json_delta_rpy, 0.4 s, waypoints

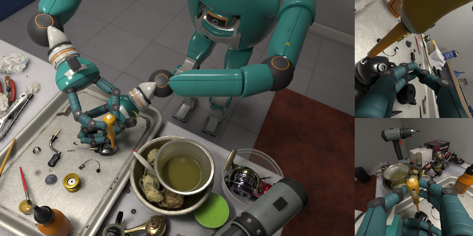R 784 -21 896, 32 85 -41, 92 -38 -7, 16, tips 0 -18 145, 12 15 146, -12 16 146. L 796 -95 783, 81 -46 -35, 1 -60 80, 0, tips 0 7 145, 12 -1 145, -12 -2 146. Camera 1026 223 1375, -55 -20 -81, -46 88 9

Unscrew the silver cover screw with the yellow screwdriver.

{"right": {"position": {"x": 0.4, "y": -1.0, "z": 3.5}, "rotation": {"roll": -0.2, "pitch": 0.7, "yaw": -6.0}, "grip": 0.02, "thumb": {"thumb_x": 0.0, "thumb_y": 21.0, "thumb_z": -9.0}, "index": {"index_x": 0.0, "index_y": -17.0, "index_z": -7.0}, "middle": {"middle_x": 0.0, "middle_y": -15.0, "middle_z": -5.0}}, "left": {"position": {"x": 1.7, "y": -0.1, "z": -5.3}, "rotation": {"roll": -0.4, "pitch": 0.0, "yaw": 0.3}, "thumb": {"thumb_x": 0.0, "thumb_y": -1.7, "thumb_z": -0.9}, "index": {"index_x": 0.0, "index_y": -1.8, "index_z": 0.3}, "middle": {"middle_x": 0.0, "middle_y": -0.1, "middle_z": -0.4}}}
